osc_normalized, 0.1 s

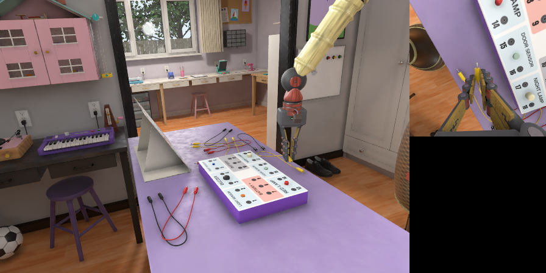R 574 -160 81, 1 0 -100, 99 -16 1, 11. Base. Camera 963 677 490, -8 -94 -34, -99 11 -6

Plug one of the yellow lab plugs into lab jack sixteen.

[0.014, -0.030, 0.002, 0.001, 0.000, -0.232, 0.85, 0.000, 0.000, 0.000]
